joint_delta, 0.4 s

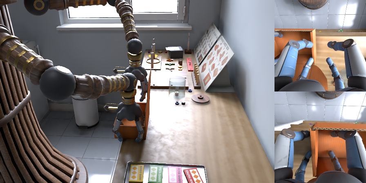R joints 35 74 -113 99 69 -71 24, 618 -107 22, 0 -1 -100, 69 73 -1, 96, tips 0 -59 179, 59 0 179, 0 57 179, -59 0 179. L joints 36 92 -119 107 84 -60 26, 619 140 106, -1 -3 -100, -71 71 -2, 78, tips 0 47 179, 47 -1 180, 1 -50 181, -47 0 179. Torso joints 378. Base. Camera 797 -1160 799, -11 88 -45, 99 11 -3

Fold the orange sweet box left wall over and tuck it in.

R487494488483490496503506t500500500i498495500m498506501r500500500 L668460527506580582291508t500507500i507500500m499496498r492500500 T507 B500500500
